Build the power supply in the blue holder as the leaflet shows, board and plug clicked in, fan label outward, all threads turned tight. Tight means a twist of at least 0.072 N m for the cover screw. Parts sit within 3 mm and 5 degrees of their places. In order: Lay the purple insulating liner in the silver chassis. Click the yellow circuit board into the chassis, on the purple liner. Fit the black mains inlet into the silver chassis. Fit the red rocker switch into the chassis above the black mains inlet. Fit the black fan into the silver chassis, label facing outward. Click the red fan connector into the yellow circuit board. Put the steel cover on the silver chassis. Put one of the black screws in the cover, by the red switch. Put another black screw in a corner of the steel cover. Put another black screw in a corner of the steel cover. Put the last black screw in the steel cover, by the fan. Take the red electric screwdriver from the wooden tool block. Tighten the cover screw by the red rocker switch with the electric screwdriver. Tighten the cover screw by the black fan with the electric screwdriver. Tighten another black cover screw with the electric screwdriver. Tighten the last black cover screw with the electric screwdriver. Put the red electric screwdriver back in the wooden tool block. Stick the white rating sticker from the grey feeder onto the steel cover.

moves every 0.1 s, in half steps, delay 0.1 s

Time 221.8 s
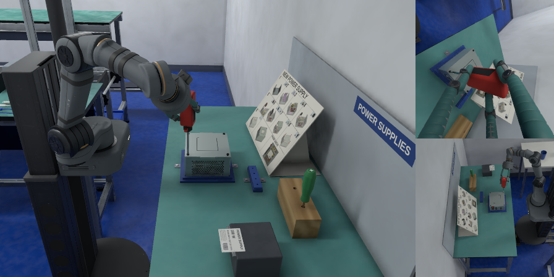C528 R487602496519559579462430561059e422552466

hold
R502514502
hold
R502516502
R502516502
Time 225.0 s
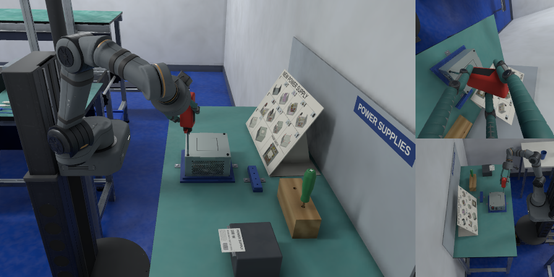C528 R487603496519558579461430561059e423552465

hold
R502508500500498502500
R502504500500494502500
R502500500500494502500
R500498500502496500500
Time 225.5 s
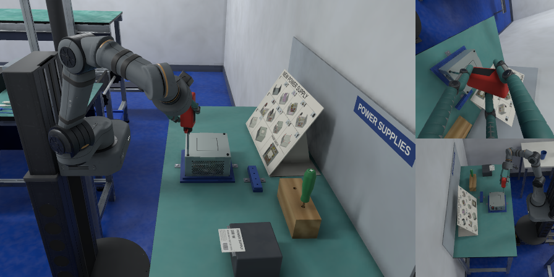C528 R487603496517559579461430560059e424553465

R500492500
R500484500
R502474502
R508466501
R532474501
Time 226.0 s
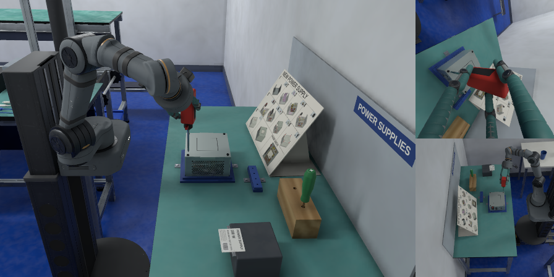C528 R488599496516558580460430559059e425553465

R561488502500502500500
R587498501
R597500502502504498500
R591500503502506498500
R579500502
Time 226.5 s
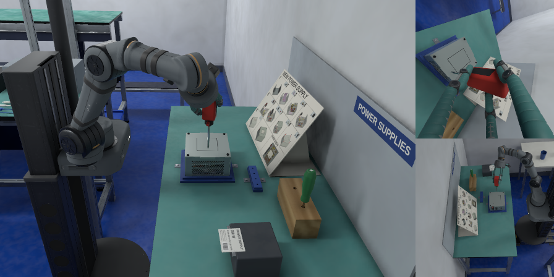C528 R507597496516558580461429559059e440557463

R562502500500504498500
R550506499500504498500
R534508499
R518504500
R508502499
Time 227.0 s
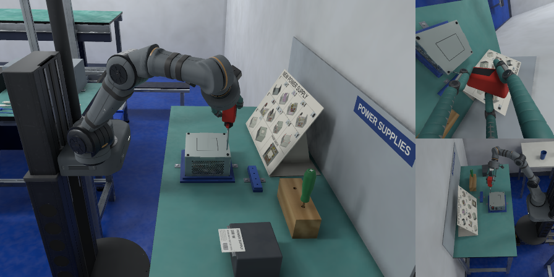C528 R520598497518558579462430560059e453561461

R502500500
hold
hold
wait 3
R500506500
R500512500
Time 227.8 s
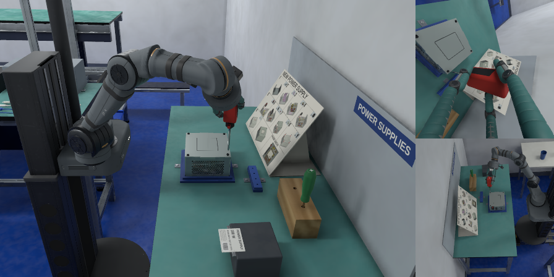C528 R521598497519558579462430560059e454562461

R498514500
R498512500500502500500
R500510500
R500508500
R500510500
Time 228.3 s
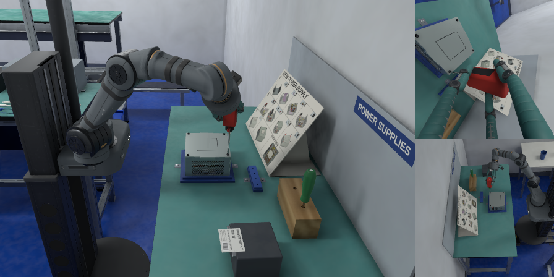C528 R521602497519558579463430561059e453561461

R500510502
R500512502
R502514502
hold
hold
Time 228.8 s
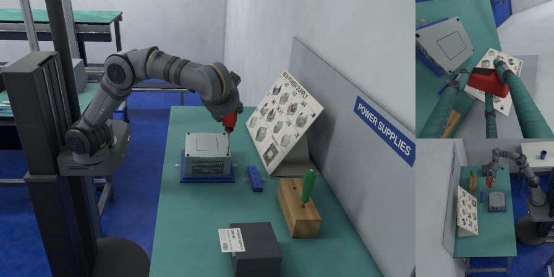C528 R521602497520558579462430561059e452561462

hold
R502516502
hold
hold
R504516500
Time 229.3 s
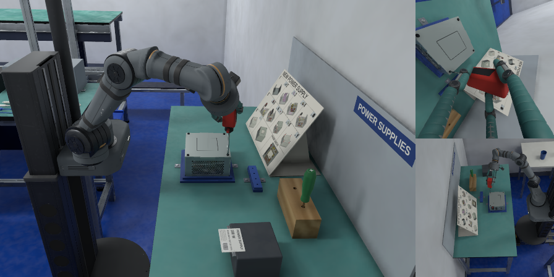C528 R520602497520558579462430561059e452561462

hold
hold
R504516502
hold
R502516502
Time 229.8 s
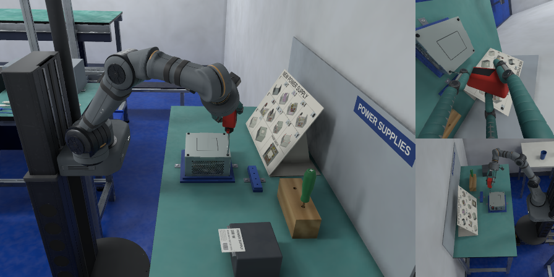C528 R521603497520558579462430561059e452561461

hold
hold
hold
hold
hold
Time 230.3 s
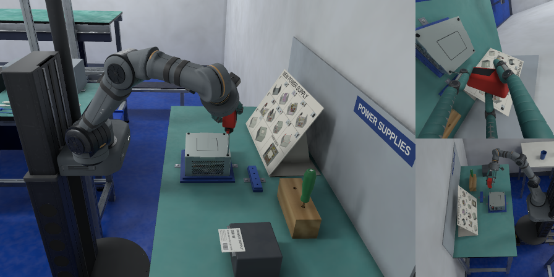C528 R520603497520558579462430561059e452561462

hold
hold
hold
R504514500
hold
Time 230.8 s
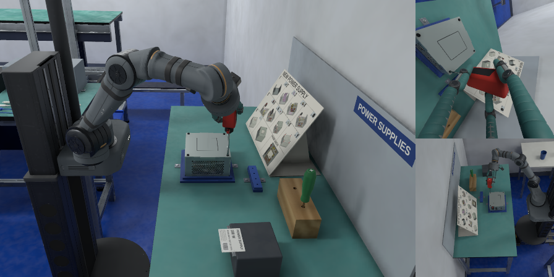C528 R520603497519558579461431561059e453561462

hold
hold
hold
hold
hold
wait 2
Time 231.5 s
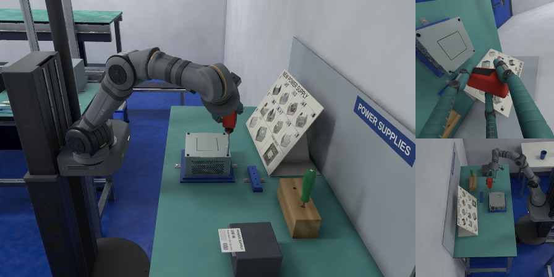C528 R520603497519558579461430560059e453562461

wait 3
R502508500502498502500
R502504500502494502500
R502500500502494502500
R502496502
R500490500
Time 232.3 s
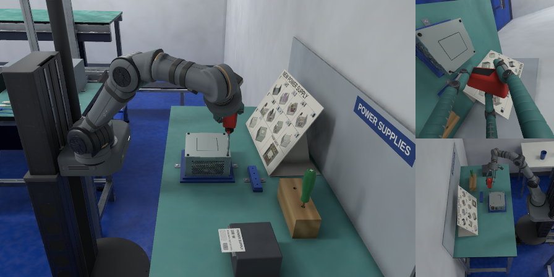C528 R521603497516558580460430559059e455563461

R500480500
R508472495500504498500
R519470488498514500500
R544486473496530500500
R566504459496546502500
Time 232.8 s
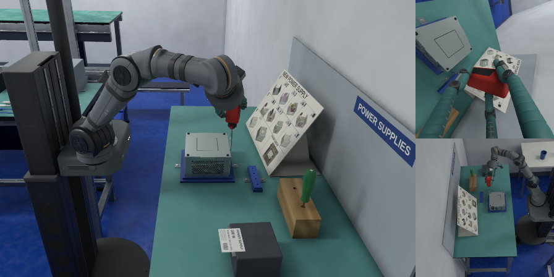C528 R524598495521559578465430562059e455562461

R583514445494560503500
R592516438492568503500
R594514436492570503500
R594516434494570501500
R594516434496570498500
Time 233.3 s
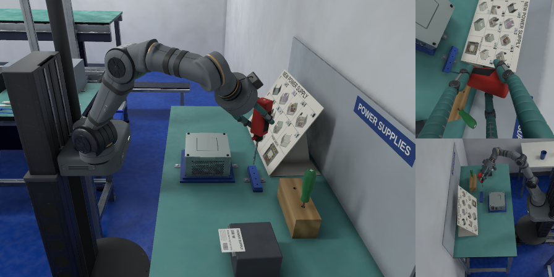C528 R547602480556564553506433574059e452558464

R590514435497568494500
R582510441499564492500
R573510446501556490500
R560508458501546490500
R545506465501536492500
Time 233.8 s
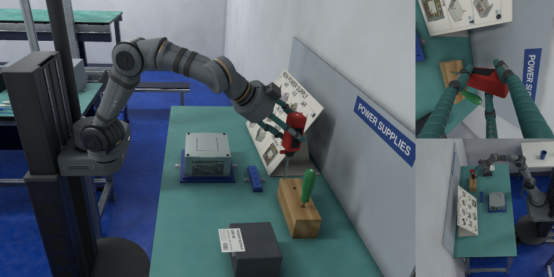C528 R569606465578561515542431560059e455556472

R530500477499524494500
R517498486500514496500
R507498493
R502498496500502498500
hold
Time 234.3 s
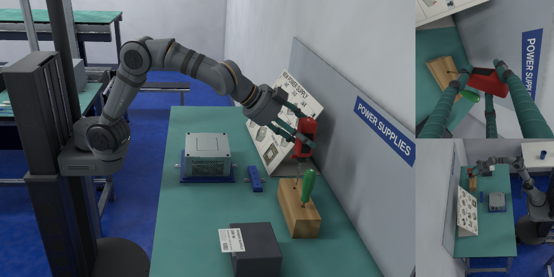C528 R575607461582558503548429552059e459556475

hold
R498498500498500500500
hold
hold
R498508498
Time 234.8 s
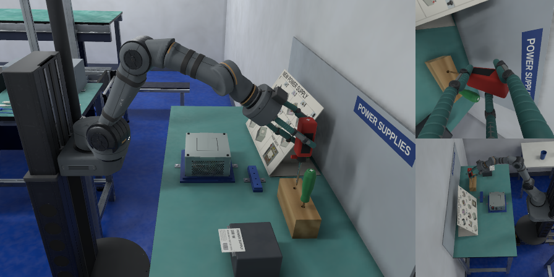C528 R575607461582557502548430552059e459556475

R498516498500502500500
R498524498
R498530500
R498544500
R500554500
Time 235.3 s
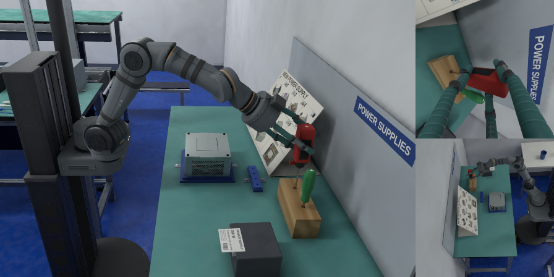C528 R575612461582557502548429552060e459557474

R500572498
R504590498501500510500
R508572495
R500518500500500502518
R494500501498500498500
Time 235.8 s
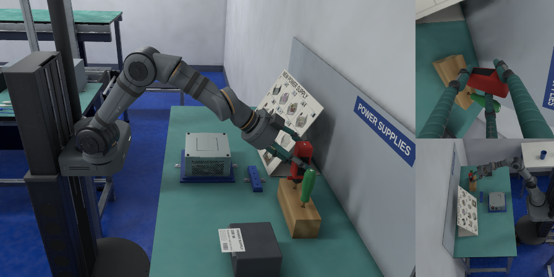C528 R575625460581558502549430551060e461562471

hold
hold
hold
hold
hold
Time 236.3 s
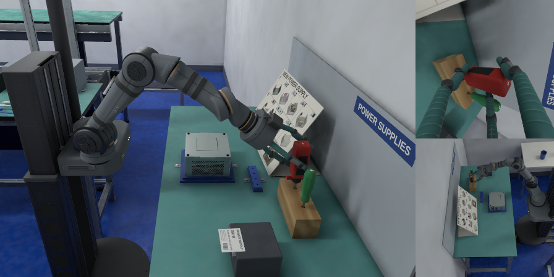C528 R574625461582558501549430552078e460562471

hold
hold
R488492501
R476482500
R458466498
R448454499500500500460
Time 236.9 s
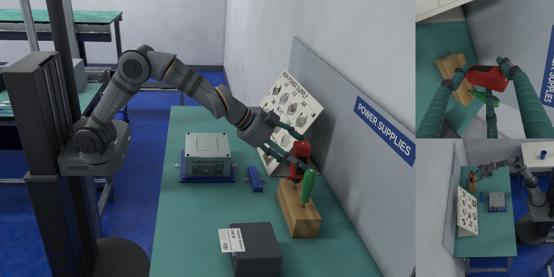C528 R571623461582558501549430552078e458560471

R454428499500500500460
R468406501500500500460
R482394500502502500462
R485398491506506499500
R462444466522520498500
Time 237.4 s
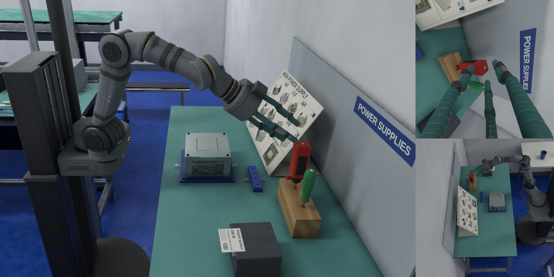C528 R561600460582557501548429551049e446552476

R436500442538534494500
R423536431547542489500
R419550432547544489500e429500473
R419556432547544491500
R419554434547542491500
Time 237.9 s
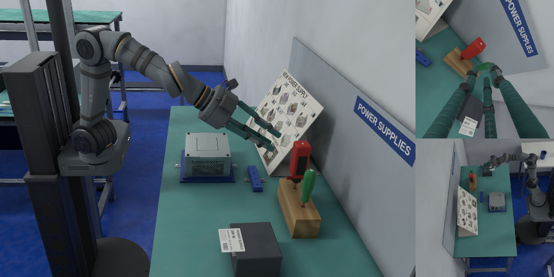C528 R544604445585552493552415504032e431550474

R421554436547540489500
R423556437545540489500
R423556435545540487500
R423558435547540485500
R425558435547538483500
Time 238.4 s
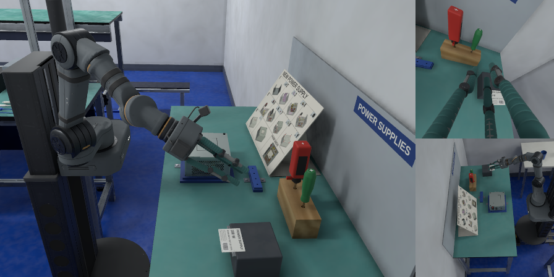C528 R523618428586547482534420451032e418551468

R427560437545536483500
R441564450535530486500
R458568464525522491500
R474564479518514494500
R482554486512508497500
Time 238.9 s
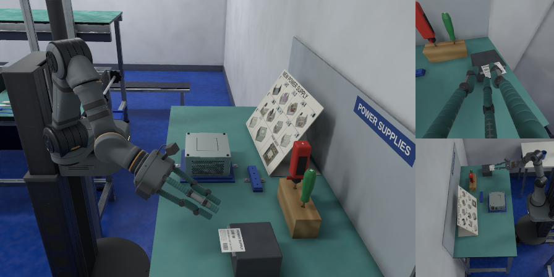C528 R507635414586544474508438422032e418554458

R489536491506506499500
R496522496
R500512500502500500500
R500504500
R498500500500500500500
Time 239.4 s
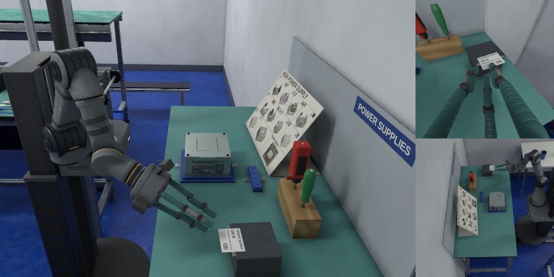C528 R505642412586544473504442419032e422558452

hold
hold
hold
hold
R512502495
R521504490
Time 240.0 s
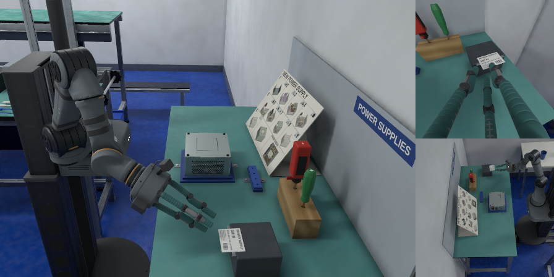C528 R505642412586544473504442419032e422558452

R527508489500502502500
R527510489
R527510491
R523512492500500500468e529508487
R516508494e523504490
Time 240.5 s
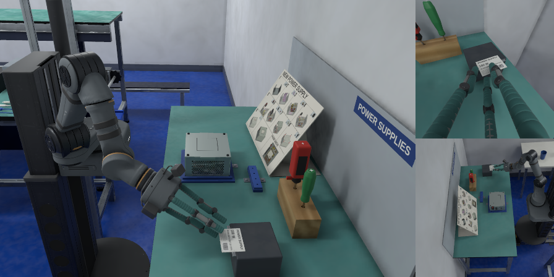C528 R512645410585544472504442419032e428560450

R510504497
R506500497
R506498497
hold
R504498500
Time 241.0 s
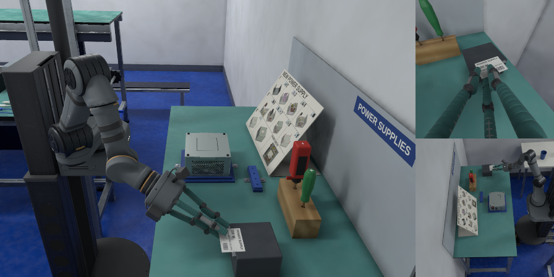C528 R514645409585545472504442419017e431561449

hold
hold
hold
R504498500499500508500
R506498501498500518500
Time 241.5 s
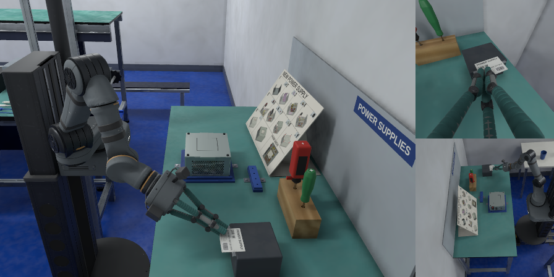C528 R514645409585545472504442419005e431561449

R506498503497498532500
R508496503498498538500
R506498501497498530500
R504498502496498519500
R504498502497498514500
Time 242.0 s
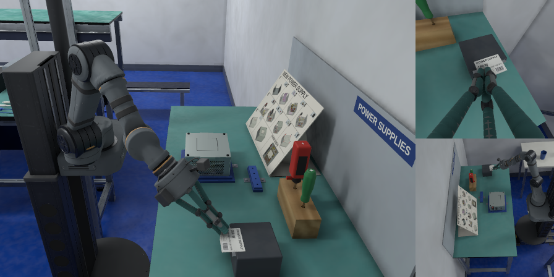C528 R515645409569567471521444420004e432555457

R506498499497500514500
R506496499497500514500
R508496499497500514500
R508496499498500516500
R510494499497500514500
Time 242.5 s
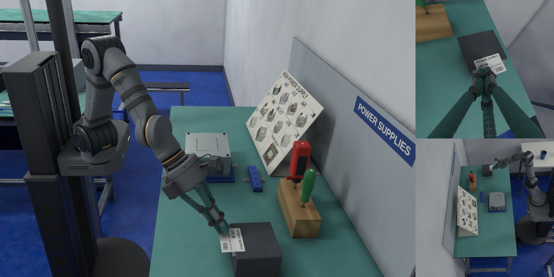C528 R516645409558576470530447421004e438553462

R510494499497500514500
R512496499498498518500
R512496499496498524500
R512496501495498529500
R512496501495498529500
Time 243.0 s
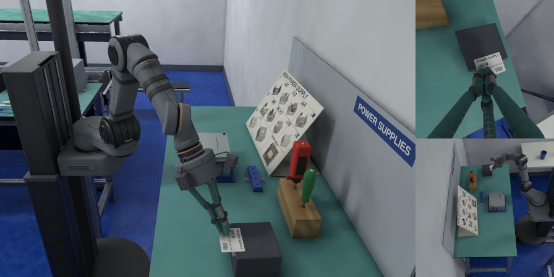C528 R516644409539587469541454421004e452553471

R512496501497498528500e556520512
R512496501496498537500
R508498499495500549500
R510496497493500551500
R510494497494500543500
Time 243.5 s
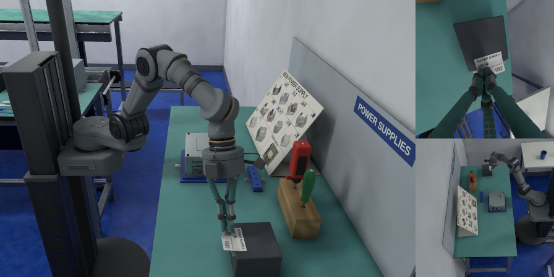C528 R519643409506594467556470423004e469560472

R512488499495500529500
R514482501497502514500
R516466500500502496500
R516452500500500478500
R512446501501500474500
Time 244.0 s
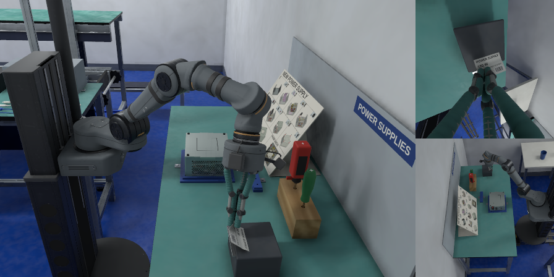C528 R523638409493593465559476423004e482569470

R510448501502500480500
R508464499503500488500
R506478499501500494500
hold
hold
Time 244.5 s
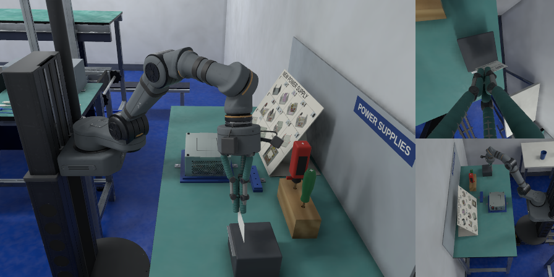C528 R525627410506594466555469423004e475563471

hold
R500500500
hold
R499500508
R498500520
R496498541
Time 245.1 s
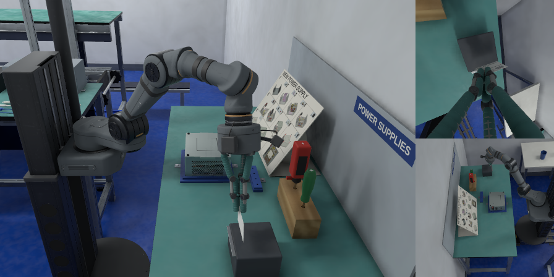C528 R524628410506594466555469423004e475563472

R494496561
R492496579500502498500
R490496598
R487496610
R485496614502502500500
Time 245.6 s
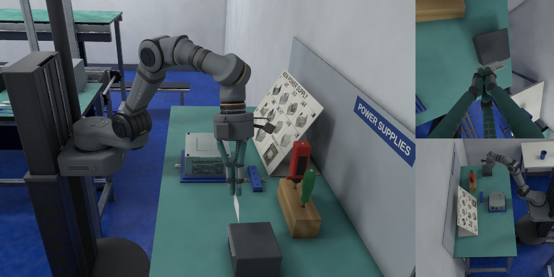C528 R523627427507594466554467423004e469556486

R485498614
R487496612502502500500
R487496614
R487496614502502500500
R487496614
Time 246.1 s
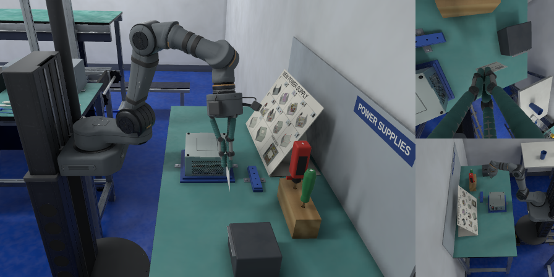C528 R519626458508594466553467422004e459550506

R487498614500502500500
R487498614500502500500
R487498614502502500500e476498543
R489498612502502500500e480498538
R489500610502502500500e484500540
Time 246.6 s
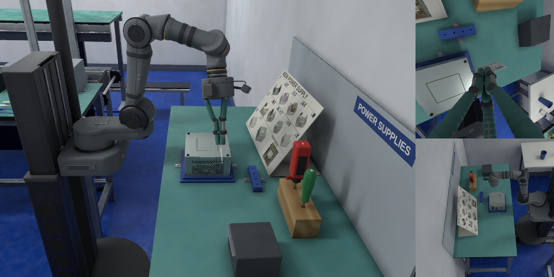C528 R515625488509593465551466421004e451549521

R489500606e488500539
R489500594500502498500e492500535
R492504575
R494510557
R496514537
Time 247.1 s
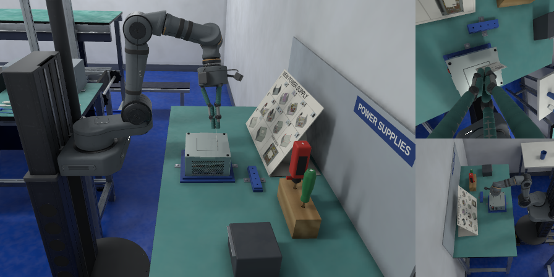C528 R513625514510593465549465421004e448549531

R498516516
R500512504502500500500
R502506500
R500502500
hold
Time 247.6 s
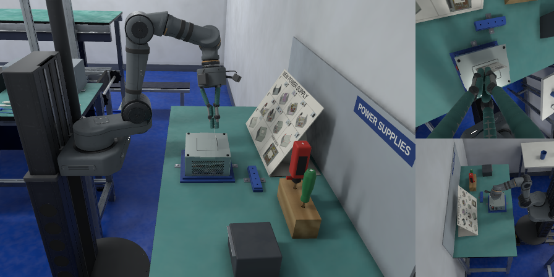C528 R512628519510593466550466420004e449549533

hold
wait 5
R498506500498500504500
R498512498499500506500
R498512500
R494508501
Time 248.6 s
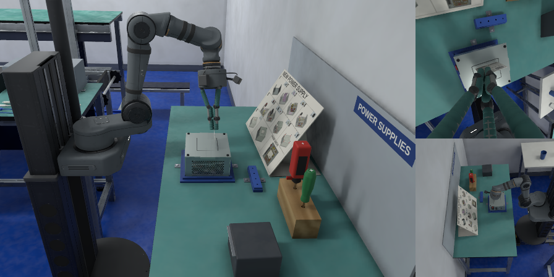C528 R512630519507593465551466420004e450549533

R490506499
R488504499
R486506499
R484508500
R484508500
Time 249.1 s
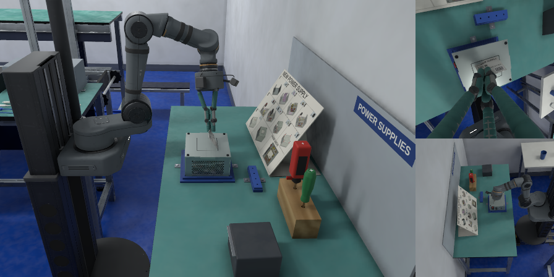C528 R509632519507593465550466420004e448549533

R486508499
R488512501
R488514501
R490514499
R490514499
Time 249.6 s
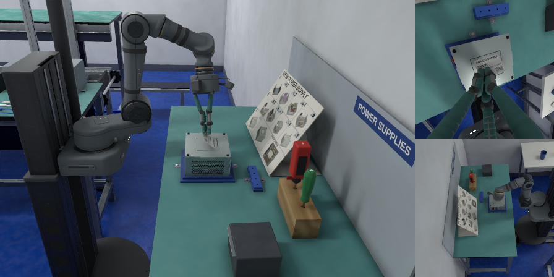C528 R505635519507593465550466420004e445549533

R492514501
R494516501
R496514500
R498512500
R500510500
